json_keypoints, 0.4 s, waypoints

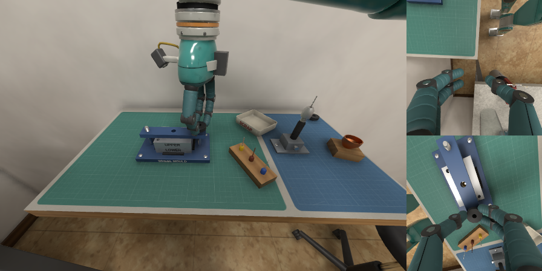R 429 10 75, -2 1 -100, 95 -32 -2, 19, tips 0 -20 146, 12 14 147, -12 17 146. L 296 308 131, 0 0 -100, -100 3 0, 38, tips 0 28 145, 12 -27 147, -12 -27 147. Base. Head 0 40. Camera 193 0 240, 76 0 -64, 0 -100 0
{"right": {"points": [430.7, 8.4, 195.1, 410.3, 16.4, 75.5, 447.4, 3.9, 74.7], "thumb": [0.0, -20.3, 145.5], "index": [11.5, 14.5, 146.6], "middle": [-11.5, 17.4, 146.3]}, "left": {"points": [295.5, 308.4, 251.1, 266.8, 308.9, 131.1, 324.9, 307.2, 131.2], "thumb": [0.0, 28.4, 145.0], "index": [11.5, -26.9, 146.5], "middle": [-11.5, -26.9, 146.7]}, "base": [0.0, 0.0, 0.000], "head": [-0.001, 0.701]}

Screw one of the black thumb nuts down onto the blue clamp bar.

{"right": {"points": [432.3, 6.0, 193.9, 426.7, 18.5, 74.0, 434.8, -4.5, 73.7], "thumb": [0.0, -6.1, 140.1], "index": [11.5, 4.0, 142.7], "middle": [-11.5, 7.5, 143.3]}, "left": {"points": [295.7, 307.8, 251.3, 266.9, 308.4, 131.2, 325.1, 306.6, 131.4], "thumb": [0.0, 28.1, 145.0], "index": [11.5, -27.0, 146.4], "middle": [-11.5, -26.9, 146.6]}, "base": [0.0, -0.1, 0.000]}
